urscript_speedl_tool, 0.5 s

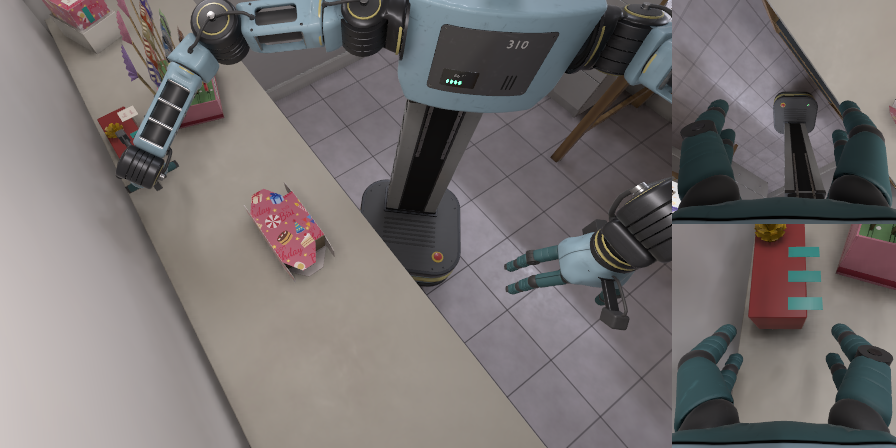R -477 752 512, -41 77 49, 79 3 61, 99, tips 19 -57 131, 19 58 131, -19 58 131, -19 -57 131. L 332 560 165, 0 100 0, -99 0 14, 112, tips 19 66 131, 19 -66 131, -19 -66 131, -19 66 131. Base. Camera 1680, -2 90 43, 100 2 0

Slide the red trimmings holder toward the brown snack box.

speedl(in_tool([-0.002, -0.010, 0.093, 0.00, 0.00, 0.00]), a=5) # right
rq_move(28) # right
set_thumb([0.000, 0.000, 0.000]) # right
set_index([0.000, 0.000, 0.000]) # right
set_middle([0.000, 0.000, 0.000]) # right
set_ring([0.000, 0.000, 0.000]) # right
speedl(in_tool([0.000, 0.001, 0.000, 0.00, 0.00, 0.00]), a=5) # left
rq_move(0) # left
set_thumb([0.000, 0.000, 0.000]) # left
set_index([0.000, 0.000, 0.000]) # left
set_middle([0.000, 0.000, 0.000]) # left
set_ring([0.000, 0.000, 0.000]) # left
set_base([0.000, 0.000, 0.000])
